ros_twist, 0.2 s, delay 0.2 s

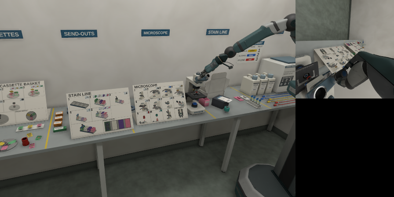R 695 -206 358, 26 -66 -70, 80 56 -23, 13, tips 15 27 124, 16 66 126, 6 45 64. Base. Camera 1105 1143 796, 0 -90 -43, -100 -1 3

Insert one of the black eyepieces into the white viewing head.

twist: {linear: {x: 0.005, y: -0.015, z: -0.017}, angular: {x: 0.02, y: -0.05, z: -0.03}}
gripper: {position: 0.000}
thumb: {thumb_x: 0.000, thumb_y: 0.000, thumb_z: 0.000}
index: {index_x: 0.000, index_y: 0.000, index_z: 0.000}
middle: {middle_x: 0.000, middle_y: 0.000, middle_z: 0.000}
cmd_vel: {linear: {x: 0.000, y: 0.000}, angular: {z: 0.00}}
